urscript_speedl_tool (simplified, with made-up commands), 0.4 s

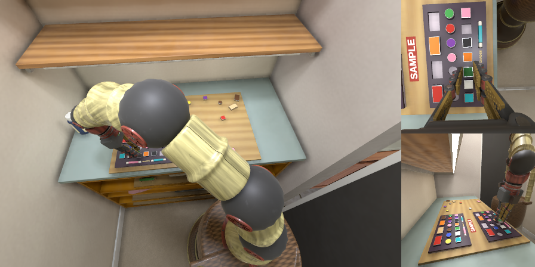R -291 716 369, 28 96 3, 11 0 -99, 24. Camera 780, 0 84 55, 100 0 0

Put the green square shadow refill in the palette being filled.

speedl(in_tool([-0.005, -0.001, 0.029, 0.00, 0.00, 0.01]), a=5)
rq_move(223)
